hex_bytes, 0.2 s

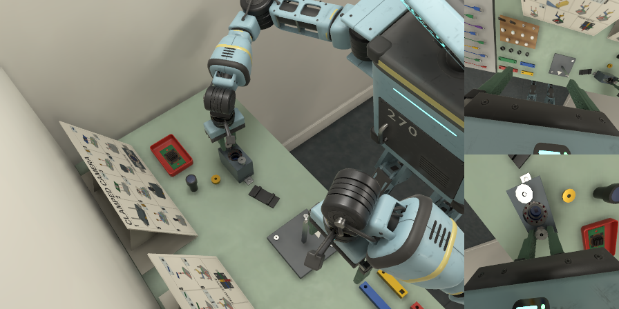R -117 1114 783, 0 100 -1, -88 0 -47, 24. L 120 803 305, 0 100 0, -58 0 81, 110. Base. Camera 1208, -8 83 55, 100 9 0

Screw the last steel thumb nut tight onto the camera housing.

8018008008017F3C49E48800800800800800800000800800800
